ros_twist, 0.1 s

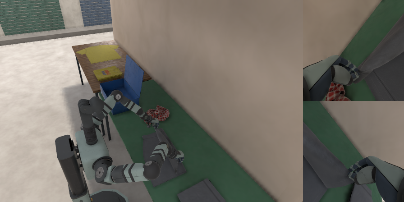R 573 -214 171, 8 -1 -100, 100 0 8, 0, tips 15 40 102, 19 50 106, 3 46 104, -10 42 102. L 616 207 100, 8 0 -100, -100 0 -8, 0, tips 14 -37 102, 17 -49 105, 3 -48 104, -10 -43 102. Base. Camera 0 -903 1330, 37 72 -59, 90 -44 2

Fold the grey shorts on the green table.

right_twist: {linear: {x: -0.018, y: -0.001, z: -0.020}, angular: {x: 0.00, y: -0.04, z: 0.00}}
right_gripper: {position: 0.000}
right_thumb: {thumb_x: 0.000, thumb_y: 0.000, thumb_z: 0.000}
right_index: {index_x: 0.000, index_y: 0.000, index_z: 0.000}
right_middle: {middle_x: 0.000, middle_y: 0.000, middle_z: 0.000}
right_ring: {ring_x: 0.000, ring_y: 0.000, ring_z: 0.000}
left_twist: {linear: {x: -0.009, y: -0.001, z: -0.009}, angular: {x: 0.00, y: 0.00, z: 0.00}}
left_gripper: {position: 0.000}
left_thumb: {thumb_x: 0.000, thumb_y: 0.000, thumb_z: 0.000}
left_index: {index_x: 0.000, index_y: 0.000, index_z: 0.000}
left_middle: {middle_x: 0.000, middle_y: 0.000, middle_z: 0.000}
left_ring: {ring_x: 0.000, ring_y: 0.000, ring_z: 0.000}
cmd_vel: {linear: {x: 0.000, y: 0.000}, angular: {z: 0.00}}
